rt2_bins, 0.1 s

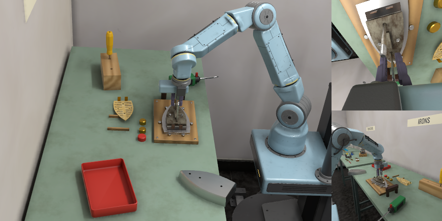R 516 73 97, 0 -6 -100, 100 2 0, 17. Base. Camera 661 1702 1165, -5 -83 -56, -100 2 6

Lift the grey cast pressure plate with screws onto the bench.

0 128 128 126 128 127 128 195 128 128 128
